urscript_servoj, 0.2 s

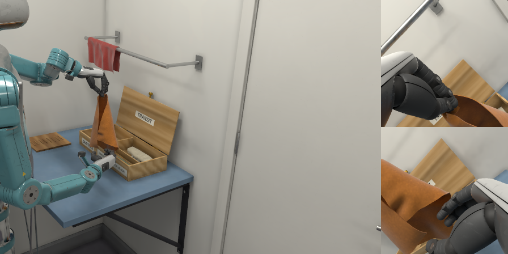R joints 6 4 -32 79 122 -21 -30, 425 76 953, 6 100 -3, 100 -6 1, 34, tips 15 23 124, 21 71 125, 4 71 126. L joints 61 36 -57 139 18 -108 69, 451 141 1184, 38 2 -92, -92 -4 -38, 0, tips 12 -45 123, 21 -43 122, 5 -53 126. Torso joints 424. Base. Camera -52 -1382 1675, 49 80 -36, 87 -49 9
servoj([0.0993, 0.0729, -0.5587, 1.3789, 2.1303, -0.3627, -0.5255]) # right
rq_move(166) # right
set_thumb([0.015, 0.023, 0.124]) # right
set_index([0.021, 0.071, 0.125]) # right
set_middle([0.004, 0.071, 0.126]) # right
servoj([1.0707, 0.6338, -0.9972, 2.4247, 0.3087, -1.8880, 1.2028]) # left
rq_move(255) # left
set_thumb([0.012, -0.045, 0.123]) # left
set_index([0.021, -0.043, 0.122]) # left
set_middle([0.005, -0.053, 0.126]) # left
set_torso([0.424])
set_base([0.000, 0.000, 0.0000])

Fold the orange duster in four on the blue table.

servoj([0.0703, 0.0283, -0.5117, 1.3719, 2.1438, -0.3781, -0.5766]) # right
rq_move(165) # right
set_thumb([0.015, 0.022, 0.124]) # right
set_index([0.021, 0.071, 0.126]) # right
set_middle([0.004, 0.072, 0.126]) # right
servoj([1.0783, 0.6046, -1.0099, 2.4076, 0.2951, -1.8980, 1.2035]) # left
set_thumb([0.020, -0.079, 0.103]) # left
set_index([0.018, -0.026, 0.112]) # left
set_middle([0.005, -0.039, 0.118]) # left
set_base([0.000, 0.000, -0.0005])
